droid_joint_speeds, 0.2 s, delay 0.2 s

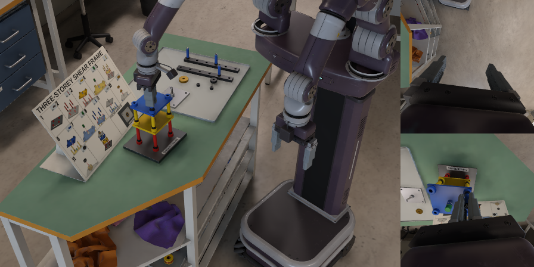R joints 16 42 19 78 0 40 45, 511 -315 1011, 1 0 -100, 87 48 1, 11. L joints 4 29 13 101 0 38 -4, 461 214 1075, 0 0 -100, 0 100 0, 94. Torso joints 832. Base. Camera 1354 778 2031, -53 -55 -65, -70 71 -2

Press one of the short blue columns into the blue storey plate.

[0.00, 0.05, 0.00, -0.03, 0.00, -0.01, 0.01, 1.00, 0.00, 0.02, -0.01, -0.02, 0.00, 0.02, 0.00, 0.00, -0.001, 0.000, 0.000, 0.00]
